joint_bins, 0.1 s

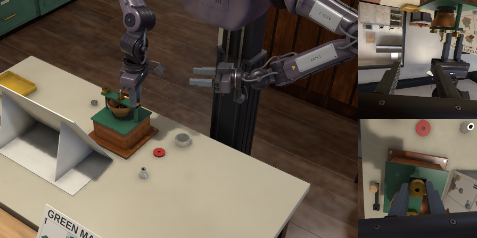R joints 114 5 -130 96 -51 19 -111, 461 -16 180, 0 0 -100, 93 36 0, 25. L joints 49 85 -125 137 30 20 32, 283 81 229, 48 -87 -12, 88 48 0, 53. Torso joints 814. Base. Camera 1402 938 1200, -60 -49 -63, -65 76 3

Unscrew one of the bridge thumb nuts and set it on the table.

129 129 128 129 128 128 94 37 128 129 128 129 127 128 128 122 127 128 128 128
